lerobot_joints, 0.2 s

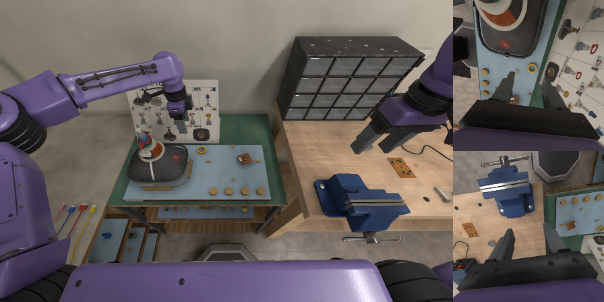R joints 155 83 58 122 -3 -151 102, 351 -348 1098, 0 0 -100, -3 100 0, 60. L joints 116 30 64 82 -36 -98 -14, 566 153 964, -1 0 -100, 100 2 -1, 56. Torso joints 696. Base. Camera 123 -1 1402, 58 -1 -81, -1 -100 0
{"right_j1.pos": 155.1, "right_j2.pos": 82.9, "right_j3.pos": 58.4, "right_j4.pos": 121.9, "right_j5.pos": -3.0, "right_j6.pos": -150.5, "right_j7.pos": 102.4, "right_grip.pos": 64, "left_j1.pos": 115.5, "left_j2.pos": 30.2, "left_j3.pos": 63.6, "left_j4.pos": 82.4, "left_j5.pos": -36.5, "left_j6.pos": -97.8, "left_j7.pos": -14.0, "left_grip.pos": 59, "t1.pos": 695.8, "forward.pos": 0.0, "left.pos": 0.0, "turn_left.pos": 0.0}

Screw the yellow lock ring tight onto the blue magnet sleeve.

{"right_j1.pos": 155.1, "right_j2.pos": 82.9, "right_j3.pos": 58.4, "right_j4.pos": 121.9, "right_j5.pos": -2.9, "right_j6.pos": -150.5, "right_j7.pos": 102.4, "right_grip.pos": 64, "left_j1.pos": 112.1, "left_j2.pos": 23.3, "left_j3.pos": 55.9, "left_j4.pos": 78.6, "left_j5.pos": -39.6, "left_j6.pos": -84.7, "left_j7.pos": 11.8, "left_grip.pos": 59, "t1.pos": 695.7, "forward.pos": -0.1, "left.pos": 0.0, "turn_left.pos": 0.0}
